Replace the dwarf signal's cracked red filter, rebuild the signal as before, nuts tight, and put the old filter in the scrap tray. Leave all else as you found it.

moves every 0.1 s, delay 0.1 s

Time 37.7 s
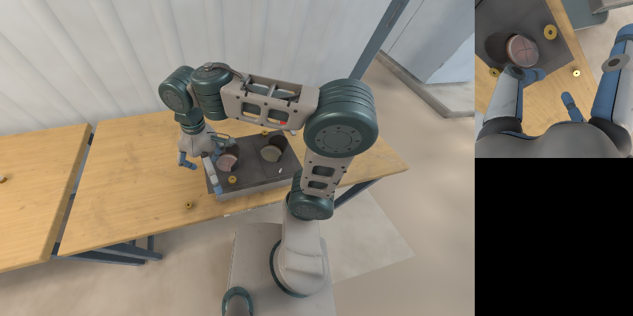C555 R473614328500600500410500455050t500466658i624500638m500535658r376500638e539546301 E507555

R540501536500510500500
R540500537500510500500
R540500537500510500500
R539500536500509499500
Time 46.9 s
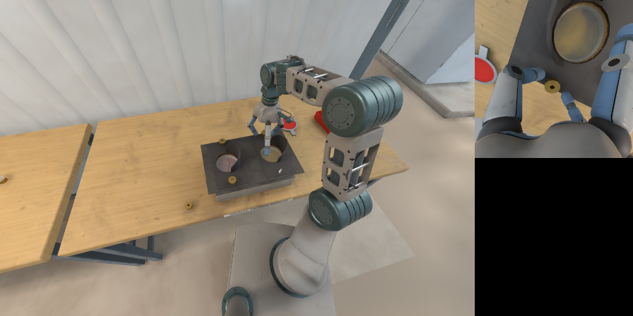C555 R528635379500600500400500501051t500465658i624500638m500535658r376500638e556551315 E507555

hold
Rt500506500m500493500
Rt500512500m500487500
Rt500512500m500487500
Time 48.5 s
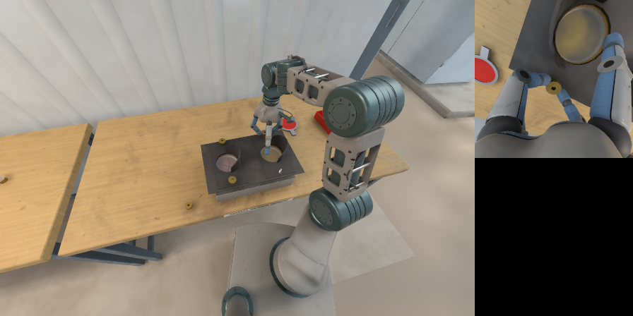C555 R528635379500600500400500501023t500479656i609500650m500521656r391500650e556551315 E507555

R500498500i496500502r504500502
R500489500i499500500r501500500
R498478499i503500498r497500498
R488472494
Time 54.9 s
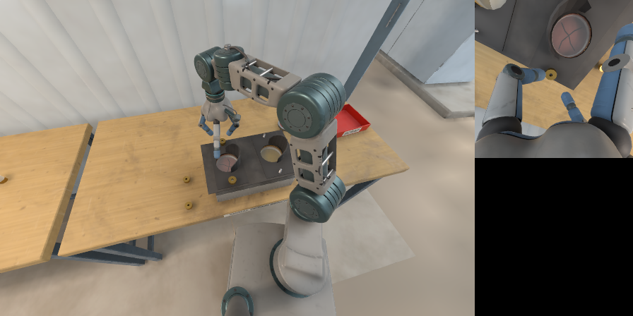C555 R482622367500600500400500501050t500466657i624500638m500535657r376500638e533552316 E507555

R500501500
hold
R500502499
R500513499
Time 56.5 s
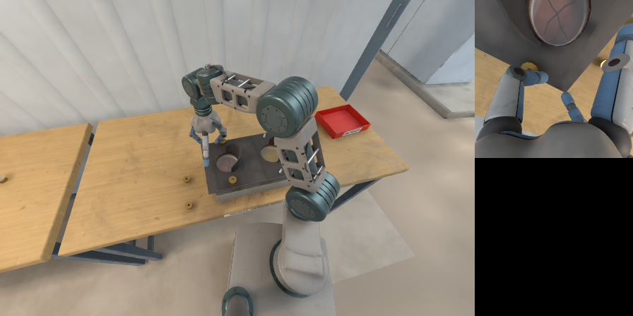C555 R471636364500600501400500500042t500474655i624500638m500535657r376500638e526554319 E507555

R527501496t500491503
R520500511t500491503
R508499520t500494502
R493500523t500499500
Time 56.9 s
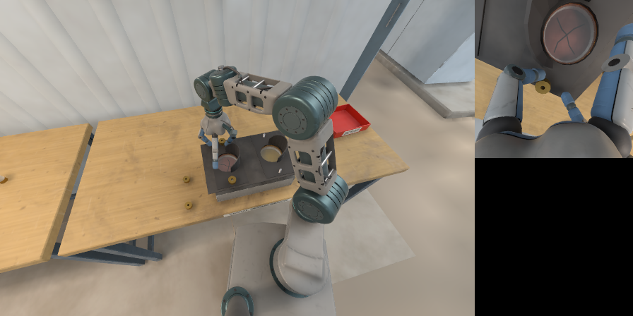C555 R478636365500600500400500501051t500464658i624500638m500535657r376500638e531554317 E507555

R483500521
R476500514t500504498
R474500503t500507498
R481500489t500508498
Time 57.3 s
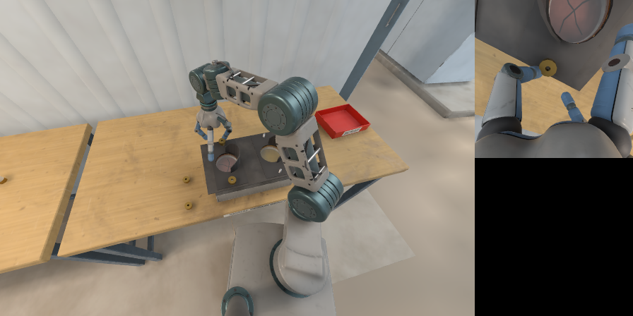C555 R471636372500600499400500501054t500462658i624500638m500535657r376500638e523558324 E507555

R492499479t500506498
R507499474t500503499
R520500475
R527500484t500495502
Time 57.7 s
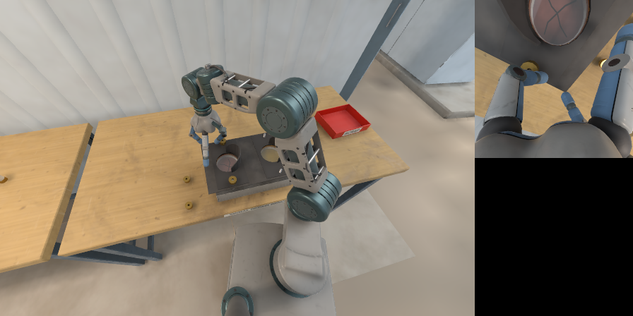C555 R471635364500600500400500500042t500474654i624500638m500535657r376500638e526555319 E507555

R527501496t500492503
R519501510t500491503
R508500519t500493502
R494500523
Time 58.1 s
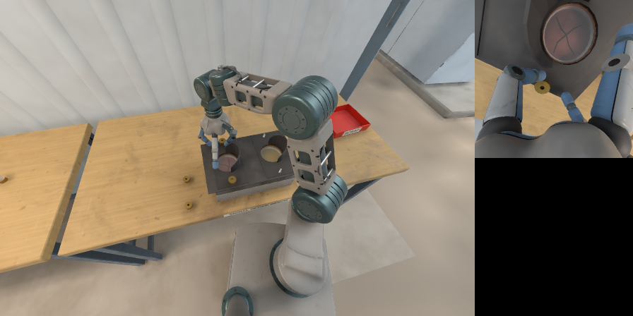C555 R478635366500600500400500501052t500464658i624500638m500535657r376500638e530554319 E507555

R483500522
R476500514t500502500
R475500503t500506499
R482500489t500507499
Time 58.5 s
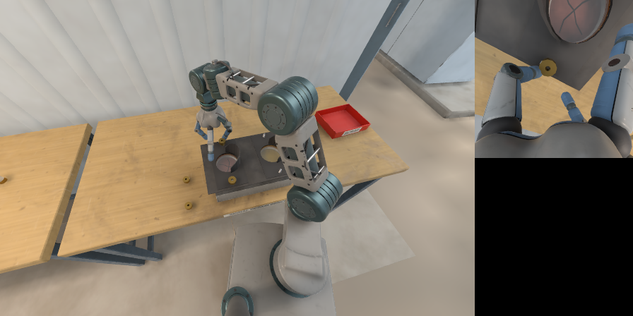C555 R471636372500600500400500501055t500461659i624500638m500535657r376500638e523558324 E507555

R492499478t500507499
R506499473
R519500474
R527501484t500494501
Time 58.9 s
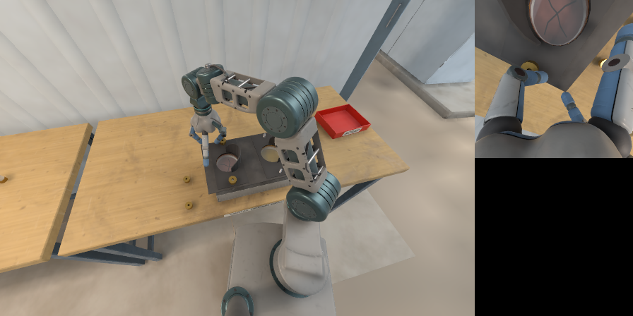C555 R471635364500600500400500500042t500474656i624500638m500535657r376500638e526555319 E507555

R528502496t500491502
R520501510t500490502
R508500519t500494501
R493500522t500499500
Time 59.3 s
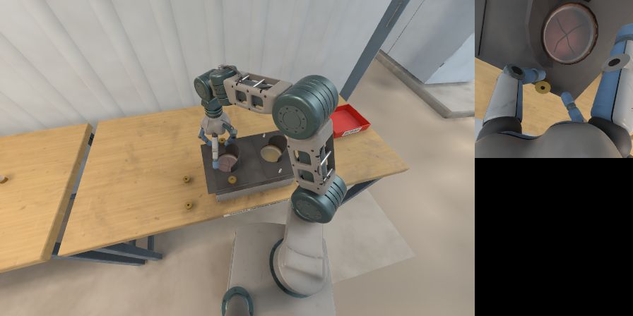C555 R479635365500600500400500501051t500464658i624500638m500535657r376500638e531553317 E507555

R482500521t500502500
R476500514
R474500503t500507499
R481500489t500508498
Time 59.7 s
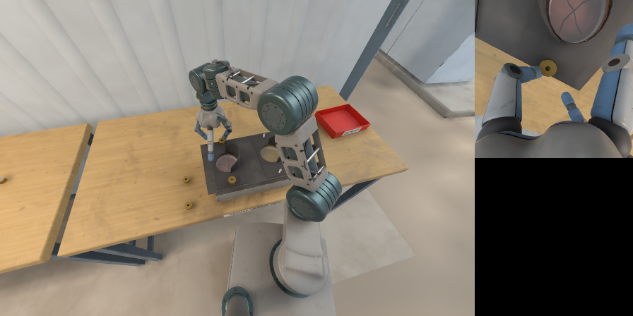C555 R472635372500600499400500501055t500461659i624500638m500535657r376500638e524557323 E507555

R492500478t500506498
R507500474t500503499
R520500475
R527500484t500494502
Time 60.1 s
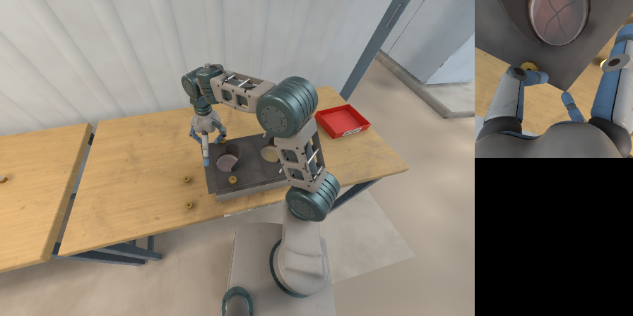C555 R471635364500600500400500500041t500474655i624500638m500535657r376500638e526554319 E507555

R527501496t500491503
R520501510t500490503
R510501517t500493502
R503500513t500497501
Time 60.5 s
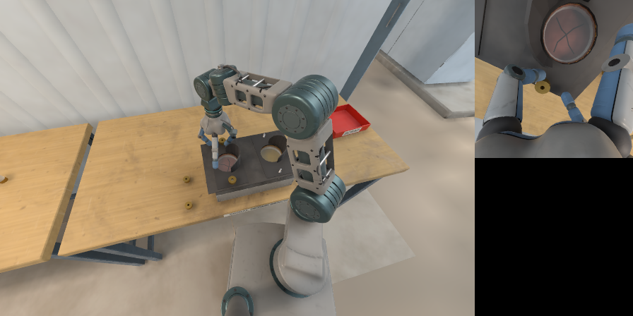C555 R479635366500600500400500501052t500464658i624500638m500535657r376500638e530553318 E507555

Rt500501500
hold
hold
R491501510e493508508
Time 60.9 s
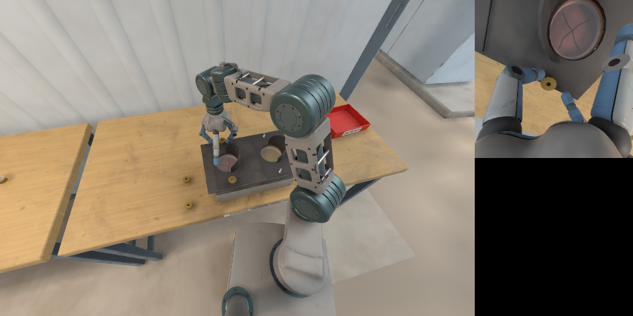C555 R479635367500600500400500501051t500464658i624500638m500535657r376500638e530554319 E507555

R481500518t500501499
R475500515t500503499
R474501503t500506498
R482500489t500505499
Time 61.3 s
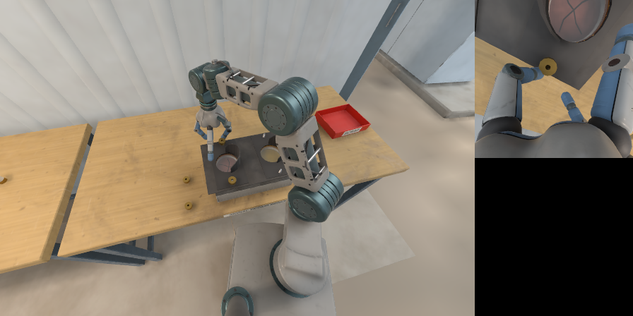C555 R471635372500600500400500501051t500465657i624500638m500535657r376500638e523558324 E507555

R494499480t500503499
R508500476
R519501476t500497501
R526501485t500493502
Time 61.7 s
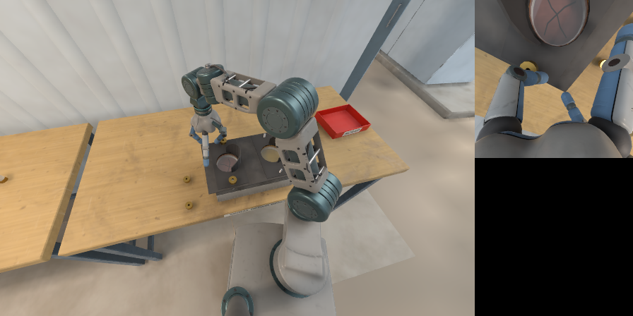C555 R471635363500600500400500500043t500473655i624500638m500535657r376500638e526555319 E507555

R527501497t500491503
R518500509t500494502
R508500516t500498501
R508500513
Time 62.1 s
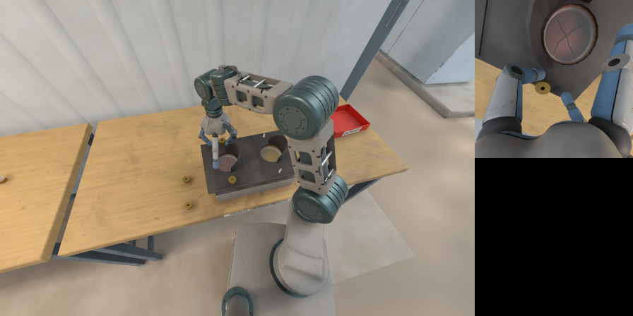C555 R479635365500600500400500501052t500464658i624500638m500535657r376500638e531553317 E507555

R511500505t500501499
R509499500
Rt500501500
R500501500
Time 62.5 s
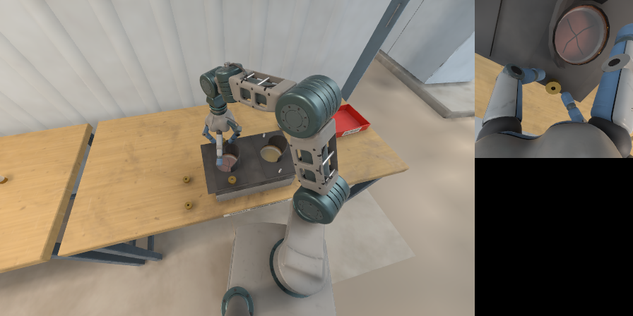C555 R482635367500600500400500501051t500465657i624500638m500535657r376500638e533554318 E507555

Rt500505500m500495500
Rt500512500m500489500
Rt500512500m500489500
Rt500507500
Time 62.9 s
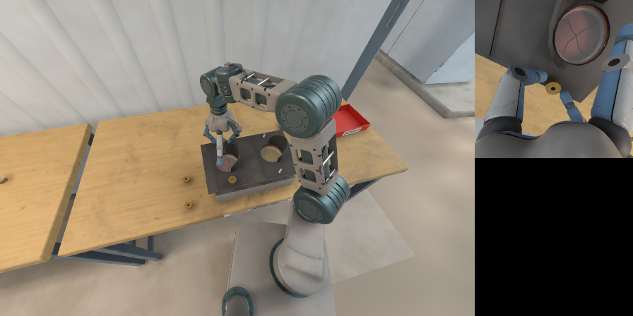C555 R482635367500600500400500501033t500475658i624500638m500527657r376500638e533554318 E507555

Rt500504498i499500500m500494498r501500501
Rt500508496i497500503m500488495r505500504
Rt500512495i493500506m500482492r507500506
hold
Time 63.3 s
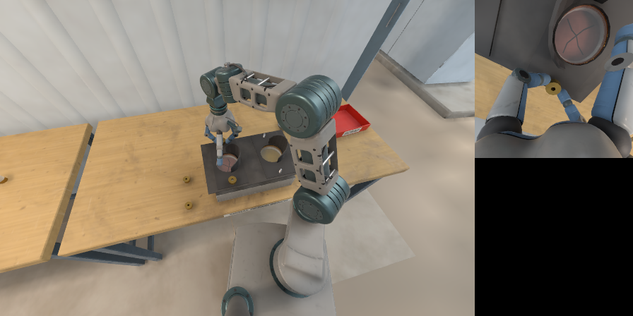C555 R482635367500600500400500501024t500479656i621500641m500522656r380500641e533554318 E507555

Ri493500505r507500505
Ri493500505r507500505
Ri493500505r507500505
Ri493500505r507500505
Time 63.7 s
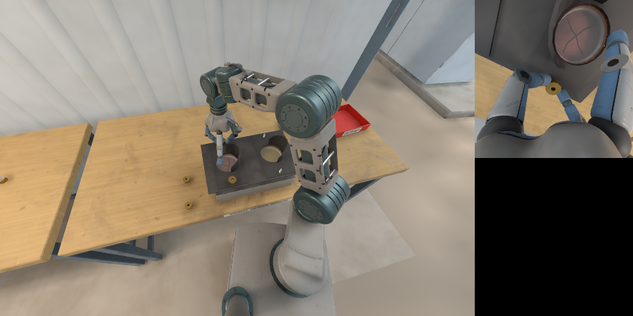C555 R482635367500600500400500501023t500480656i613500647m500521656r388500647e533554318 E507555

Ri493500505r507500505
Ri493500504r507500504
Ri493500504r507500504
R500497500i494500503r507500504
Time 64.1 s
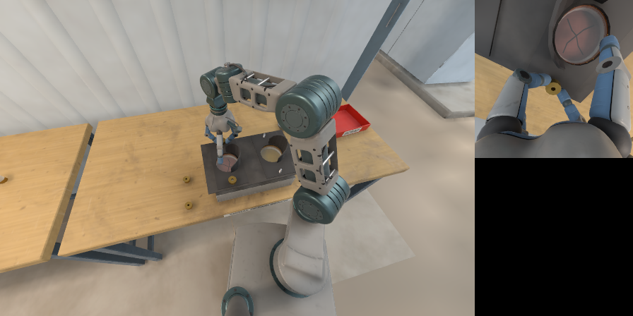C555 R482635367500600500400500501023t500480656i605500652m500521656r396500652e533554318 E507555

R500488500i494500503r507500504
R498479499
R487479492500501500500i496500502m500484492
R473484485500502500500
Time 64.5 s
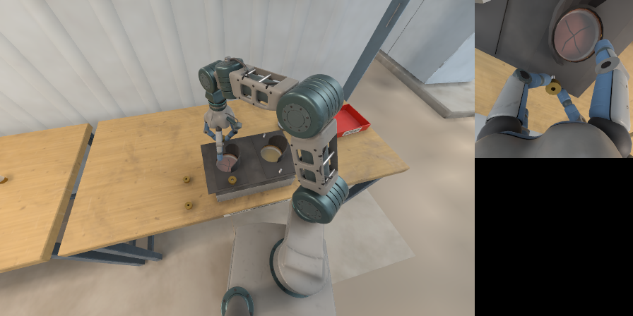C555 R481630366500600500400500501023t500480656i600500655m500521656r402500656e533553318 E507555

R461492478500502499500
R455500475500503499500
R454509474500503500500
R455516475500502501500
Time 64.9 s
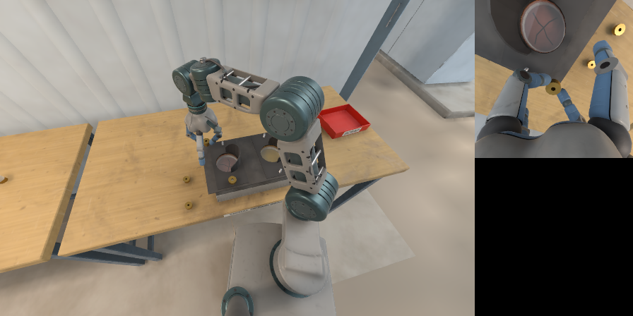C555 R465627357501600500400501505023t500480656i598500656m500521656r402500656e525553316 E507555

R457522475500502501500
R458526476500503500500
R458528476500503500500
R459529477e467517498
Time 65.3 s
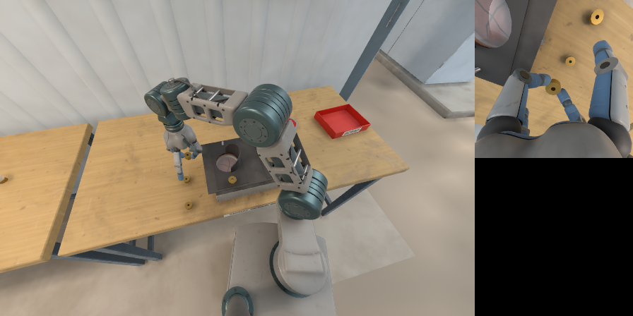C555 R444639345501600500400501509023t500480656i598500656m500521656r402500656e507558315 E507555

R459529477500502501500e467520498
R460529477500503501500e465518496
R459529477501503501500e463517493
R460529477501502500500e464521492
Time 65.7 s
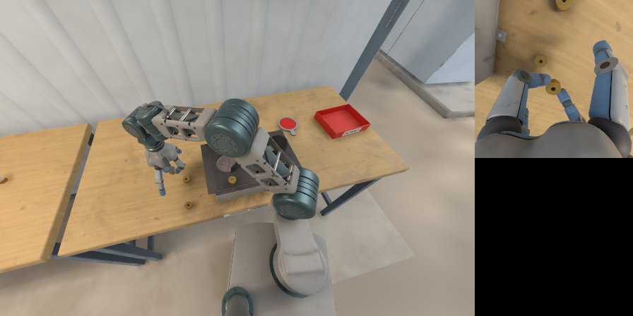C555 R427651335501600500401501513023t500480656i598500656m500521656r402500656e492566313 E507555

R467528481500502500500e469520494
R476526487
R487520493
R496512498
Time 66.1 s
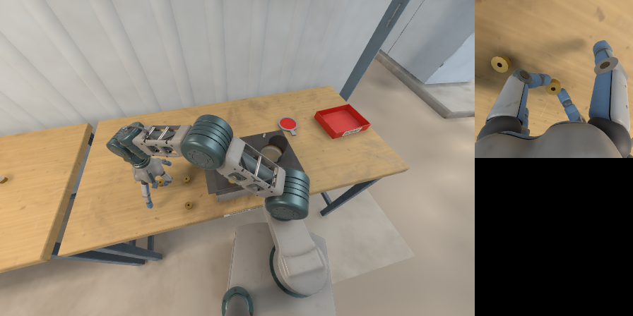C555 R416662329501600500401501515023t500480656i598500656m500521656r402500656e482573311 E507555

R501505500
R501501501500500501500t500507497m500488495
Rt500502499m500496498
R501499500t500499500m500501500
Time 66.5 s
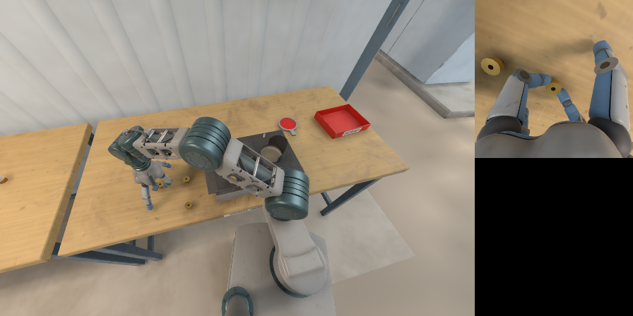C555 R416664329500600500401500515023t500479657i598500656m500522657r402500656e481574311 E507555

Rt500497500m500503500
Rt500495500m500505500
Rt500487500i513500493m500512500r487500493
Rt500489500i515500491m500510500r482500489
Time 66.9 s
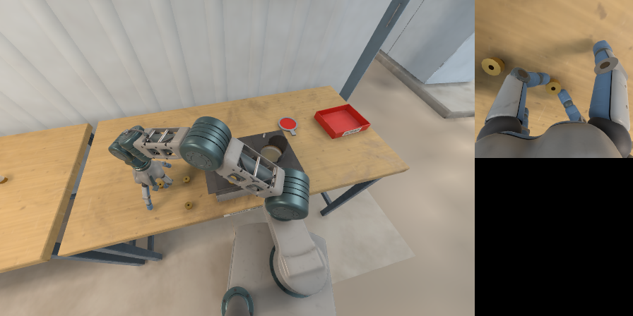C555 R416664329500600500401500515036t500473657i600500655m500527657r400500655e481574311 E507555

Rt500493501i515500491r482500488
Ri514500490m500502501r485500489
Ri512500490r489500491
Ri509500492
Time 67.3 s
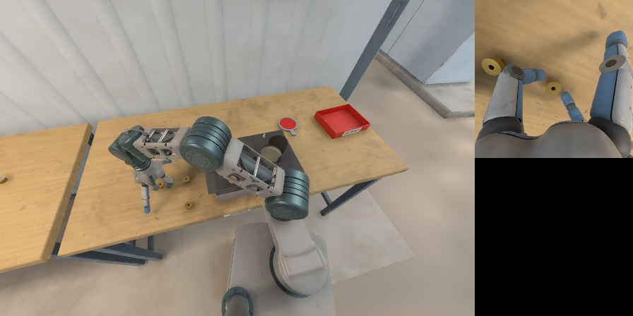C555 R416664329500600500401500515050t500466658i616500645m500534657r382500643e481574311 E507555

Ri506500495
Rr498500498
hold
Rm500501500
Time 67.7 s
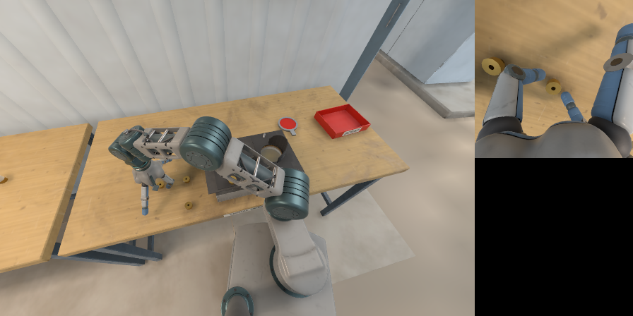C555 R416664329500600500401500515049t500466658i624500638m500534658r376500638e481574311 E507555

R500497500
R503484500
R508470499500498500500
R521466498500495500500
R534469496500492500500
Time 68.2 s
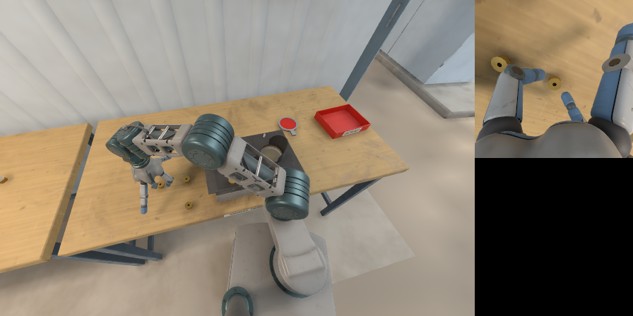C555 R418656329500600500401500513050t500466658i624500638m500535658r376500638e487568310 E507555

R544473495500490500500
R547474495500488499500
R548474495500488499500
R548474494499488499500
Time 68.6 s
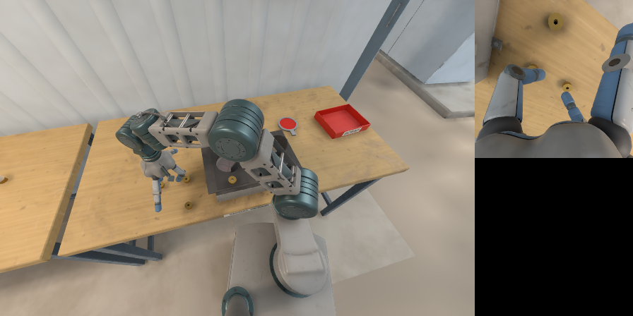C555 R434645327500600501400500500050t500466658i624500638m500535658r376500638e501560309 E507555

R549474494499488499500
R548475495500488499500
R547475495500489499500
R548474494499489499500
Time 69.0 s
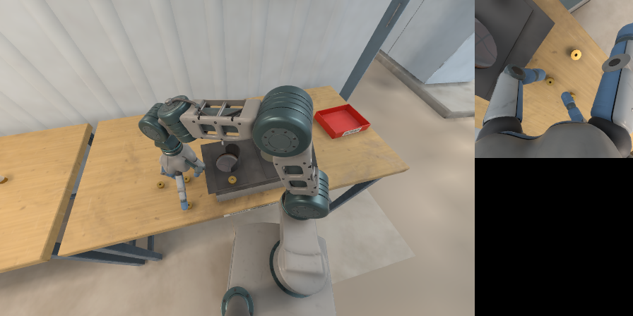C555 R456633325499600501402500480050t500466658i624500638m500535658r376500638e526549304 E507555

R549475494499488499500
R549476495500488499500
R549480495500488499500
R549487494499488499500
